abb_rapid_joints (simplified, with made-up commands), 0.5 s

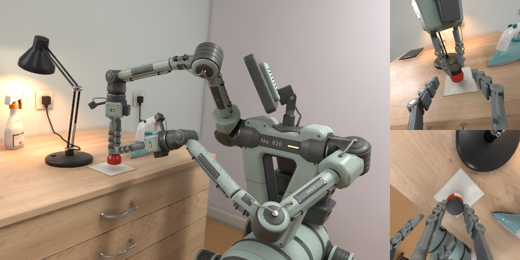R joints 136 -11 106 106 47 75 154, 381 -497 883, 0 0 -100, -84 -54 0, 40. L joints 62 -15 -66 94 -129 50 10, 377 -426 894, 5 -94 -33, -100 -5 0, 82. Torso joints 200. Camera 1156 416 1197, -79 -58 -19, -60 80 8
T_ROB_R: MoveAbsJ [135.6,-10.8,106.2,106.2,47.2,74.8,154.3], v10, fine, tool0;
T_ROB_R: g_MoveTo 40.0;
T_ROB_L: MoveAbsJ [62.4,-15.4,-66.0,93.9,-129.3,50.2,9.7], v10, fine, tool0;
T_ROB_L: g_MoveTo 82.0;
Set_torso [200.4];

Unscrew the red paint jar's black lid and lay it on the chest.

T_ROB_R: MoveAbsJ [135.7,-10.9,106.1,106.2,47.1,74.8,154.4], v10, fine, tool0;
T_ROB_R: g_MoveTo 31.1;
T_ROB_L: MoveAbsJ [61.8,-16.6,-67.3,91.4,-129.8,48.2,8.8], v30, fine, tool0;
